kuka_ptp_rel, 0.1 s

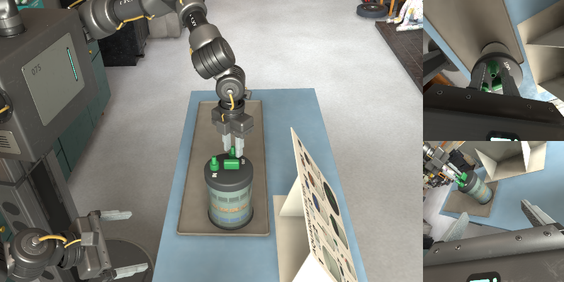R joints -8 66 12 131 -49 1 -83, 447 -322 239, 57 66 -49, 55 -75 -37, 110. L joints 112 -3 -129 76 -55 30 -130, 589 47 214, 0 0 -100, 86 -51 0, 34. Torso joints 782. Camera 779 -793 901, -23 76 -60, 97 24 -6

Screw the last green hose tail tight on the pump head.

L: PTP_REL {A1 -0.34, A2 -0.06, A3 0.03, A4 -0.10, A5 0.00, A6 -0.33, A7 0.57}
